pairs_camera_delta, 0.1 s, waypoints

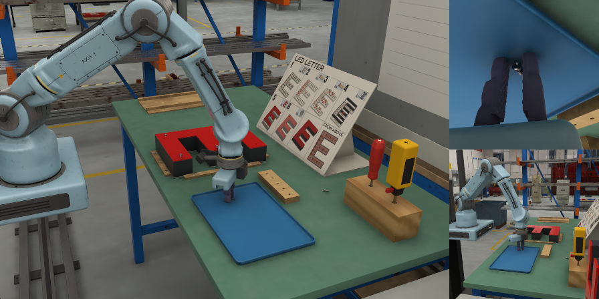R 14 119 1177, 0 90 43, 34 -40 85, 16. Base. Camera 622, 1 -91 -42

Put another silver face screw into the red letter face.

position x=+0 y=-1 z=-3 rotation rx=+0.1 ry=+0.0 rz=-0.1 | base forward=+0 left=+1 turn_left=+0.0
